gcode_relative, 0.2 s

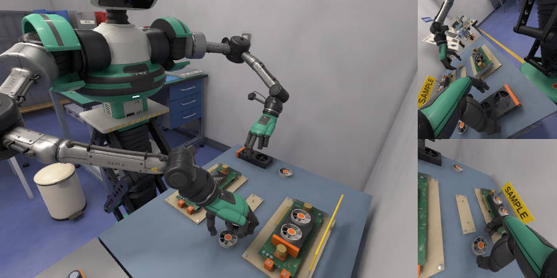R 559 -104 39, 0 0 -100, 70 71 0, 56, tips 15 11 124, 24 82 125, 6 82 125, -10 40 66, -21 39 59. L 422 249 47, 0 0 -100, -1 100 0, 81, tips 15 1 125, 24 -94 126, 7 -95 125, -10 -40 66, -21 -39 60. Base. Camera 753 -405 471, -57 67 -47, 76 66 1

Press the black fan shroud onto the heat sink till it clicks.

T1 G91 G1 X-0.7 Y-0.1 Z-14.3 A0.0 B0.0 C0.0 S56.3
T2 G91 G1 X0.0 Y-0.9 Z-13.5
